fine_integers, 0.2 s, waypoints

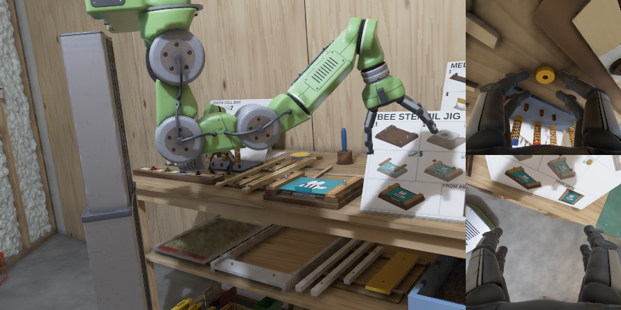R 580 -196 247, 34 0 -94, 83 -47 30, 126, tips 18 -74 147, 18 74 147, -18 74 147, -18 -74 147. L 250 642 22, 5 33 -94, -99 15 0, 44, tips 19 30 147, 18 -30 146, -18 -30 146, -18 30 147. Base. Camera 33 -1184 461, 14 97 -20, 98 -17 -10
57964,-19629,24658,25094,15086,4422,12610,1842,-7392,14664,1842,7376,14669,-1842,7375,14669,-1842,-7377,14668,24986,64200,2201,-18726,21714,3193,4410,1868,3022,14674,1842,-2988,14625,-1842,-2963,14637,-1842,2998,14670,0,0,0

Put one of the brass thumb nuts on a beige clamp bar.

57964,-19629,24654,25095,15086,4427,12610,1842,-7381,14669,1842,7362,14675,-1842,7362,14675,-1842,-7362,14675,24989,64200,2194,-18727,21717,3193,2620,1868,1822,14674,1842,-1888,14625,-1842,-1863,14637,-1842,1898,14670,5,0,-5
